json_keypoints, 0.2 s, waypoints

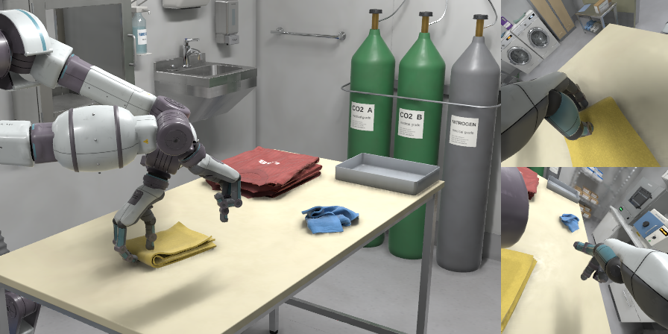R 883 122 155, 0 0 -100, 47 89 0, 0, tips 79 106 106, 24 73 157, 8 54 93. L 668 66 33, 3 17 -98, 19 97 17, 40, tips 21 -28 153, 30 -88 155, 5 -88 155. Base. Camera 1885 -1125 764, -56 77 -29, 81 59 0
{"right": {"points": [882.9, 122.7, 274.8, 878.4, 113.2, 154.9, 887.7, 130.9, 154.8], "thumb": [79.2, 106.3, 106.2], "index": [23.6, 73.2, 157.0], "middle": [8.3, 54.4, 93.5]}, "left": {"points": [664.1, 45.7, 151.2, 673.5, 95.3, 38.3, 661.9, 37.4, 27.8], "thumb": [21.1, -27.9, 153.2], "index": [30.0, -88.3, 154.7], "middle": [5.5, -88.3, 154.6]}, "base": [0.0, 0.0, 0.000]}

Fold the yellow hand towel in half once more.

{"right": {"points": [883.0, 122.7, 274.8, 878.4, 113.2, 154.8, 887.7, 130.9, 154.8], "thumb": [34.2, 52.3, 96.2], "index": [23.7, 75.0, 156.9], "middle": [8.3, 54.4, 93.4]}, "left": {"points": [664.1, 45.7, 148.2, 673.5, 95.3, 35.3, 661.9, 37.4, 24.8], "thumb": [21.3, -28.3, 153.2], "index": [29.9, -87.9, 154.7], "middle": [5.5, -87.8, 154.6]}, "base": [0.0, 0.1, 0.000]}
